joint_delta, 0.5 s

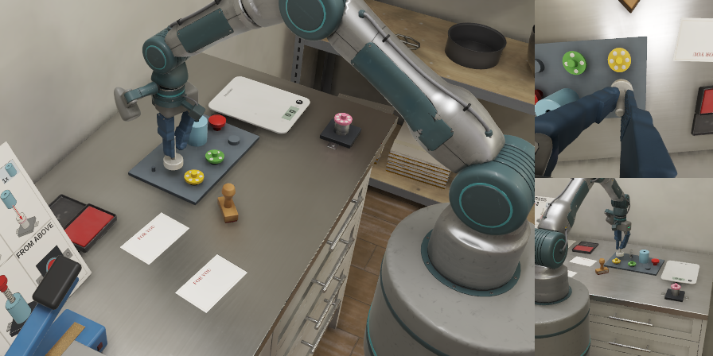R joints -17 54 76 0 50 17, 669 197 990, 0 0 -100, 0 100 0, 9. Torso joints 318. Camera -330 865 1965, 54 -52 -66, -65 -76 7

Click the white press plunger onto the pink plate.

R591411631499461410491
